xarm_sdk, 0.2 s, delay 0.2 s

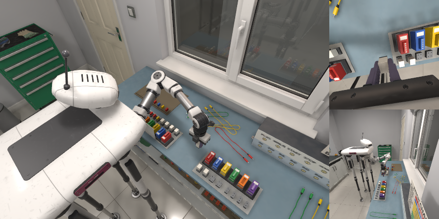R 496 -271 156, 0 0 -100, -1 -100 0, 21. Base. Camera 6 -587 1127, 43 51 -75, 67 -73 -10
arm.set_servo_cartesian([496.0, -271.3, 155.8, -179.7, -0.1, -0.8])
arm.set_gripper_position(161)
base.move(0.0, 0.0, 0.0)

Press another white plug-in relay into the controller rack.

arm.set_servo_cartesian([446.7, -380.4, 141.9, -180.0, -0.2, -0.8])
arm.set_gripper_position(0)
base.move(0.0, 0.1, 0.0)
